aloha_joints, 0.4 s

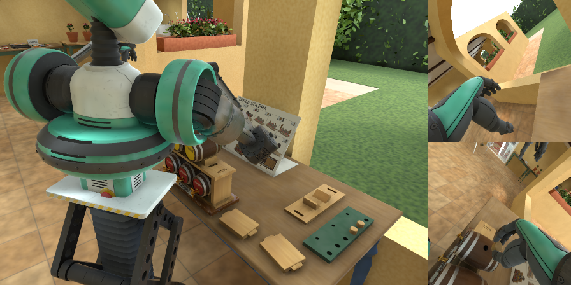R joints 45 28 -37 116 56 -90 2, 435 -33 315, 0 -2 -100, 57 82 -1, 16, tips 15 31 124, 24 61 126, 6 63 125, -10 43 56, -22 42 51. L joints 57 57 -32 106 36 -73 34, 601 327 460, 42 14 -90, -90 -5 -43, 81, tips 15 1 125, 21 -95 126, 4 -95 126, -13 -95 122, -27 -95 107. Torso joints 348. Base. Camera -546 -429 712, 86 25 -44, 29 -96 2
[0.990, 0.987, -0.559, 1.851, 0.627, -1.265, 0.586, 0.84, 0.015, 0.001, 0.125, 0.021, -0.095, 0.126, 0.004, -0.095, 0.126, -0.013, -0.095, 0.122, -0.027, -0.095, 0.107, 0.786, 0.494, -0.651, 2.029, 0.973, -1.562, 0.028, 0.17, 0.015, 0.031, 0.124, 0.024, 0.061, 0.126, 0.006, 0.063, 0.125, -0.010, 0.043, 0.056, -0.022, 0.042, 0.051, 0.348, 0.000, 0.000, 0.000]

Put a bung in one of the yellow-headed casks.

[0.989, 0.987, -0.558, 1.851, 0.628, -1.264, 0.585, 0.84, 0.015, 0.001, 0.125, 0.021, -0.095, 0.126, 0.004, -0.095, 0.126, -0.013, -0.096, 0.122, -0.027, -0.095, 0.108, 0.754, 0.495, -0.669, 2.023, 0.955, -1.521, 0.006, 0.01, 0.016, 0.041, 0.122, 0.023, 0.055, 0.123, 0.006, 0.058, 0.123, -0.011, 0.042, 0.056, -0.022, 0.042, 0.051, 0.348, 0.000, 0.000, 0.000]
